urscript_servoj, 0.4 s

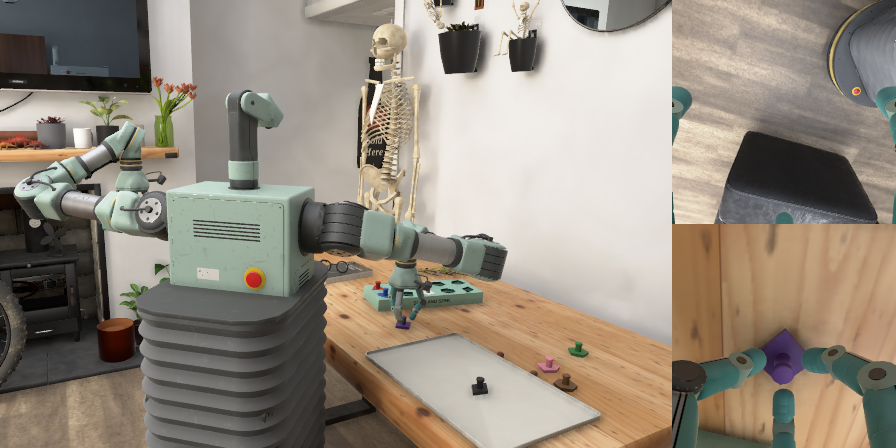R joints 62 59 -70 115 -141 112 88, 425 -307 34, 0 0 -100, -33 94 0, 32, tips 0 -24 147, 21 12 147, -21 12 147. L joints 154 89 -119 122 -145 165 -128, 277 458 286, 0 0 -100, 0 -100 0, 142, tips 0 82 147, 71 -41 147, -71 -41 147. Torso joints 308. Base. Camera -1037 -480 609, 95 25 -21, 25 -97 2
servoj([1.0813, 1.0267, -1.2237, 2.0078, -2.4640, 1.9527, 1.5323]) # right
rq_move(197) # right
set_thumb([0.000, -0.024, 0.147]) # right
set_index([0.021, 0.012, 0.147]) # right
set_middle([-0.021, 0.012, 0.147]) # right
servoj([2.6856, 1.5592, -2.0840, 2.1276, -2.5305, 2.8823, -2.2308]) # left
rq_move(0) # left
set_thumb([0.000, 0.082, 0.147]) # left
set_index([0.071, -0.041, 0.147]) # left
set_middle([-0.071, -0.041, 0.147]) # left
set_torso([0.308])
set_base([0.000, 0.000, 0.0000])

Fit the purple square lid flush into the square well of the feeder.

servoj([1.0620, 1.0241, -1.2260, 2.0020, -2.4725, 1.9312, 1.5361]) # right
rq_move(200) # right
set_thumb([0.000, -0.022, 0.147]) # right
set_index([0.019, 0.011, 0.147]) # right
set_middle([-0.019, 0.011, 0.147]) # right
set_base([0.000, 0.000, -0.0002])
